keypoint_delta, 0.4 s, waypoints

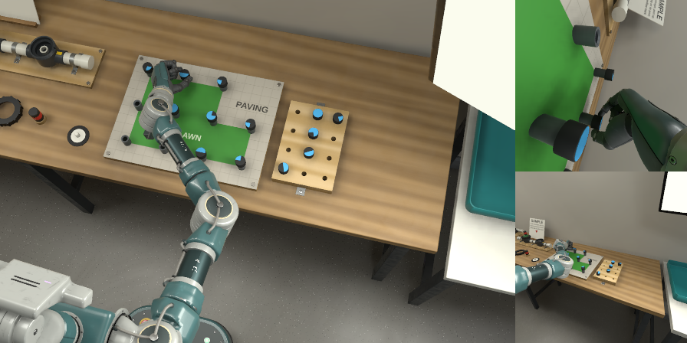R -300 1428 803, 60 56 56, -68 0 73, 15, tips 14 26 124, 15 68 126, 6 44 67, -10 42 59, -22 41 54. Base. Camera 1489, -6 94 33, 100 6 0

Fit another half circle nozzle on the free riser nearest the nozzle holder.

R502486498504499496495499505t500497500i500503500m500499504r500498503l500500502 B500500500
